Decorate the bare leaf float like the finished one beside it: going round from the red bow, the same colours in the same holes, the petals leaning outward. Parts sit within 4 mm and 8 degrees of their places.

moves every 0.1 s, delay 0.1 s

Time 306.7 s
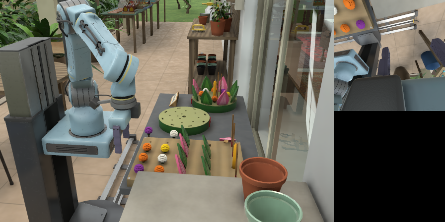C522 R469601449500600500486500401072e424525514

hold
B500496500
B500484500
B500469500
B500456500
B500448500
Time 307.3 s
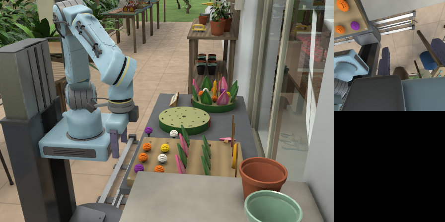C522 R467601441500600500486500401072e424525507

B500445500
B500449500
B500456500
B500468500
B500483500
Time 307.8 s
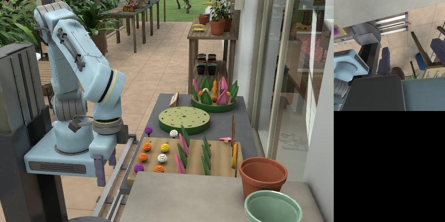C522 R464601413500600500486500401072e420525479

hold
hold
hold
hold
hold
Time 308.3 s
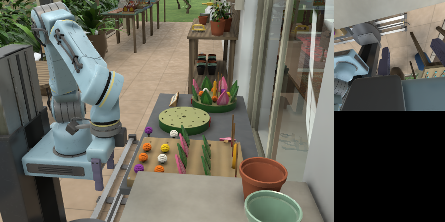C522 R463601411500600500486500401072e419525475

R509501511500504498500
R520502524499508496500
R531503537498512494500
R538504545498515493500
R541504549498517493500
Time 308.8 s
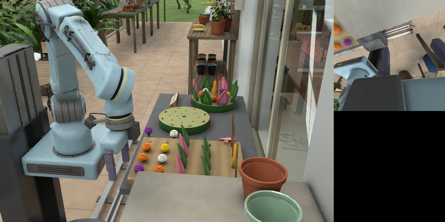C522 R473602423507600498472500404072e421522481

R542504550497517492500
R542504550496517492500
R541504550496517493500
R541504549496517493500
R540504547496517493500
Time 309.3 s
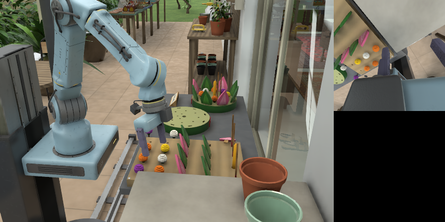C522 R496604451519597487443500418072e427516497

R538504545495517494500
R536504543495516495500
R536504543495515495500
R535504542495515495500e523505520
R535504543494516495500e526507521
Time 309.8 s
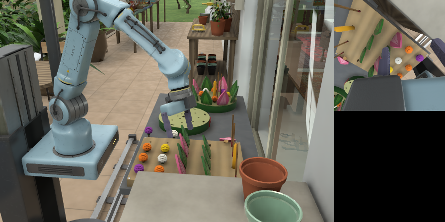C522 R516606475523593472421500438072e438516510

R537503545494517495500
R538504547493517496500
R539504547493517496500
R540504548492517496500
R539504549492517497500
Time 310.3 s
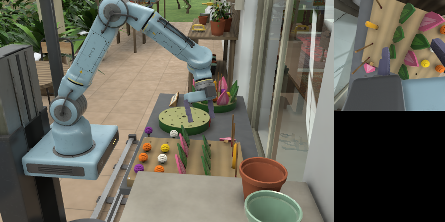C522 R537608500518587454406501466072e455522524

R539505549492517498500
R536504545492516498500
R534504542493515499500
R529504537494513499500
R525505531495511500500
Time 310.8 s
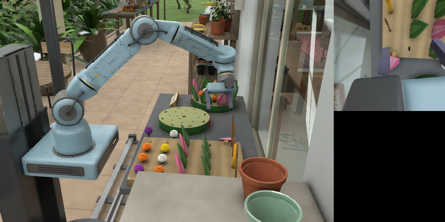C522 R557610526504579438400501496072e477541545

R522504527495510500500
R521509525495509500500
R518516522496508500500
R514522517497507500500
R510526511498504500500
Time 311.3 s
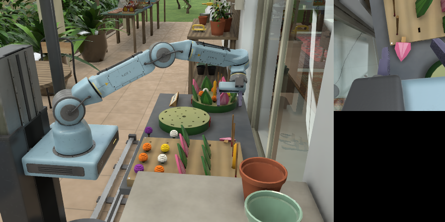C522 R568616540492573432401501513072e492567557

R506530506499502500500
R503533502
R501536501
R500537500500500500500
R500536500
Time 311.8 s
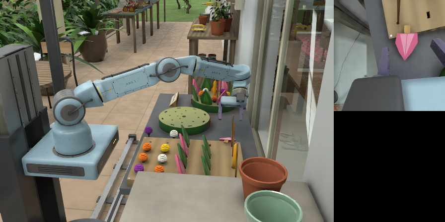C522 R570634543490572431401502516072e497583560

R500532500
R500522500
R500509500
R500502500
hold
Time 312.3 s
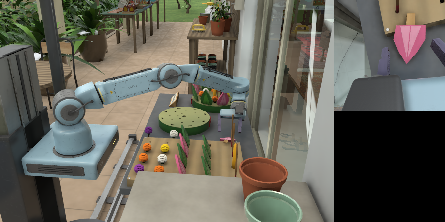C522 R570645543490572431401502517072e498589560

R500500500
R498504496e500495495
R494511490
R493516486501500499500
R495516486
R497512489
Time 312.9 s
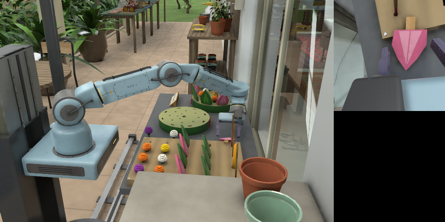C522 R568650539490572431401502516072e498586558

R497506496
R497501500
hold
hold
R500500500500499501489
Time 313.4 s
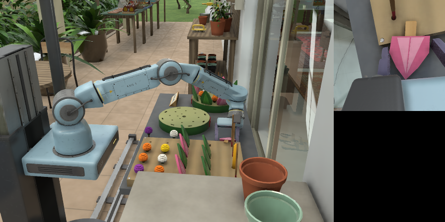C522 R567653537490572432401502516072e498584556

hold
R500500500500500500500
R500500500500500499494
hold
R500500500500500500490
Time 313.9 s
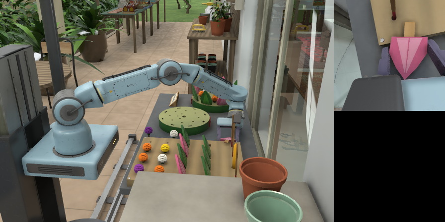C522 R567653537491572432401502516061e498584556

hold
R500500500500500500504
R500500500500500500505
hold
hold
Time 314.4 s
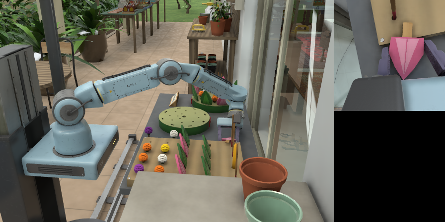C522 R567653537491572432401502516061e498584556

hold
hold
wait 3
R500494500
R500487500
R500484500
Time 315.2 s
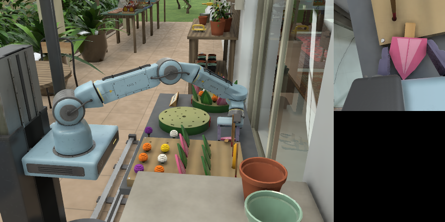C522 R567651537491572432401502516061e498584556

R500488500
R500493500
hold
hold
hold
R496494509505498499500
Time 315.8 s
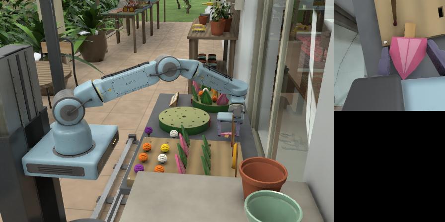C522 R567647537491572432401502516061e497580557

R490489520511496497500
R482488535520493495500
R476492548527490494500
R471492557531488493500e474444475
R468491563534487494500
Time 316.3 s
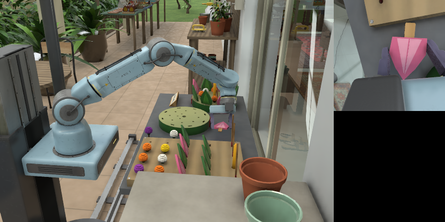C522 R560643551502589454400506506061e489561553

R467490564535487496500
R466489565536487497500
R466488564536487499500
R466487563536487500500e503500456
R465486563536487502500e513515452
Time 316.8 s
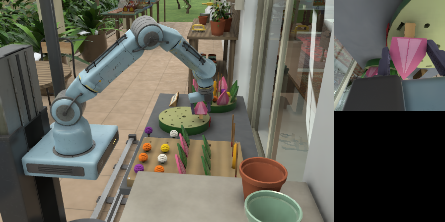C522 R541637586513597518402515489061e479542536

R465485563536486503500e522530453
R467487559534487504500e528544458
R471491550530489504500
R480500535522492504500
R491511517512496502500
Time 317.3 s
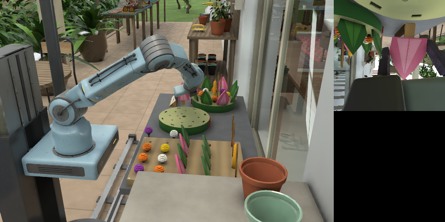C522 R522631618497568573405520478061e490559515

R497513506505498501500
hold
hold
hold
hold
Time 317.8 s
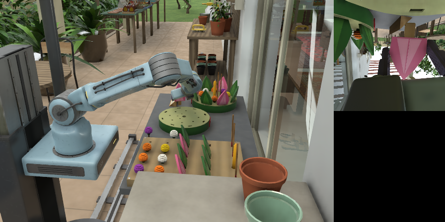C522 R519635622493560580405521476061e495569513

hold
R501501500
hold
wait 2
R497504498
R495508496501499500500
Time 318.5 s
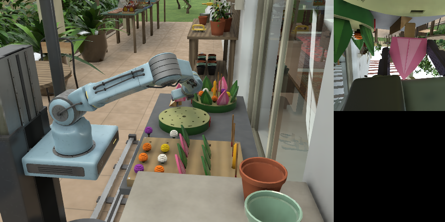C522 R520635622493560580405521476061e495569513

R496510496
R498512498500500500500
R499514500
R500514500
R501509500
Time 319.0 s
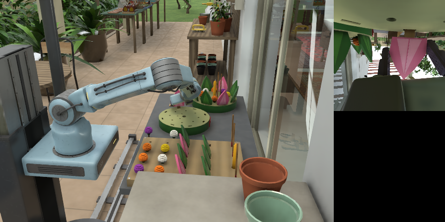C522 R518642621492560580405521475061e497573511

hold
hold
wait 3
R499499500
hold
hold
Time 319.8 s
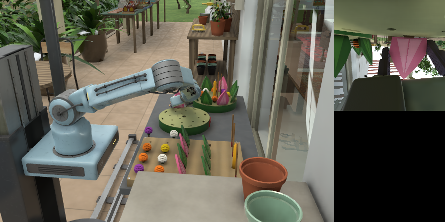C522 R518643621492560580405521475061e497575511

hold
R500500500500500500511
hold
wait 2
R501500500
R502499499
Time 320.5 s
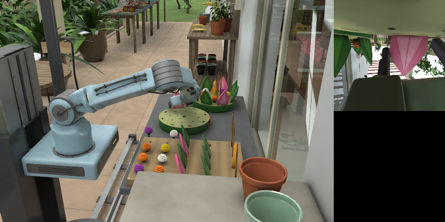C522 R518643621492560580405521475072e497575511

R502499499
hold
hold
hold
R500491494500500500469
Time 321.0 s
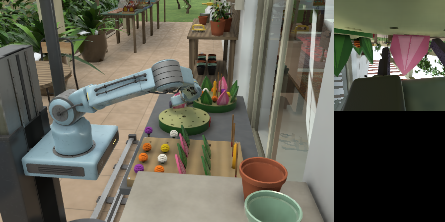C522 R519643621492560580405521475072e497575511

R500484484498501500500
R497488466490505499500
R494497451482509499500
R492501442478512500500
R492503438476513501500e459440512
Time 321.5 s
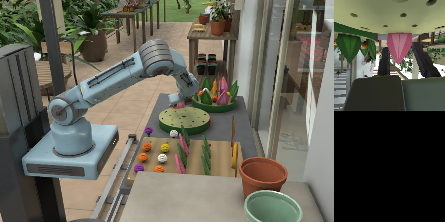C522 R517638604500573568403518481041e488558508

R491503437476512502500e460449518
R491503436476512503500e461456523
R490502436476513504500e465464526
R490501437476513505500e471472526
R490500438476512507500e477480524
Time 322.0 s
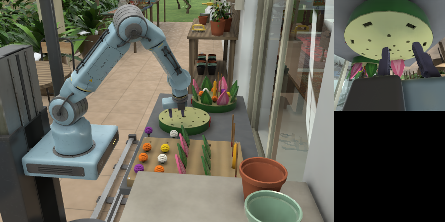C522 R512639569508595529400509499041e468532517

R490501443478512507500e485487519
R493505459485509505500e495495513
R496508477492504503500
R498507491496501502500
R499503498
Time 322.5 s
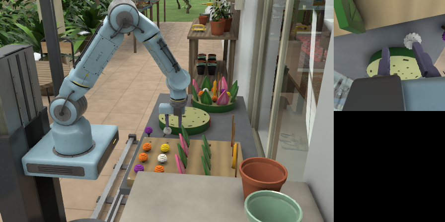C522 R509641547502600502401501512041e461526525

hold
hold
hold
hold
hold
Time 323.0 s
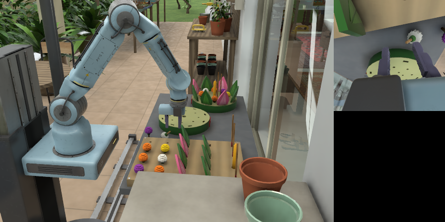C522 R509642547501600501401501512041e462526526

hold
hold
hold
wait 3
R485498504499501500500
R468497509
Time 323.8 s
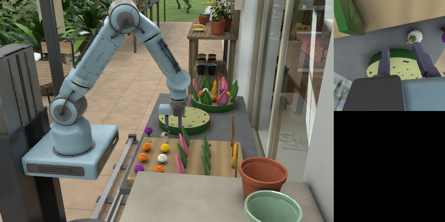C522 R508642547501600501401501513041e462526526

R451494515
R444495516500501501500
R454500513
R473505508
R489505503
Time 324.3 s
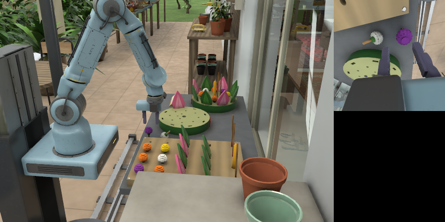C522 R484640554501600500401501514041e449519533

R496502501
hold
R500500500
R500502500
R500512500499500501500
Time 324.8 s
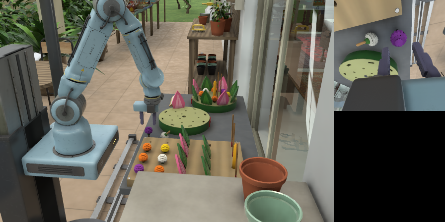C522 R482641555501600500401501514041e448519534

R500522499
R499524500
R496519500
R497510501
hold
